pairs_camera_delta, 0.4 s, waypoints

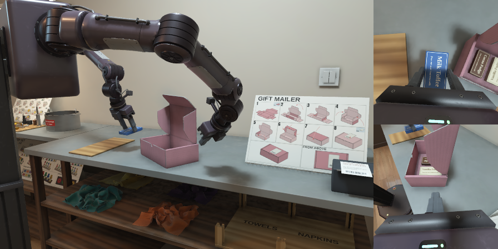R 61 65 1061, -40 55 73, 80 -19 58, 0. L -270 19 1324, 28 82 50, 80 9 -60, 57. Base. Camera 378, -2 -98 -19

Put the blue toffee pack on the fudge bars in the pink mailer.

R: position x=+0 y=-1 z=+1 rotation rx=+0.0 ry=+0.0 rz=+0.0 | L: position x=+77 y=+0 z=-51 rotation rx=+1.4 ry=+19.5 rz=+3.3 grip=-10 | base forward=+0 left=+0 turn_left=+0.0
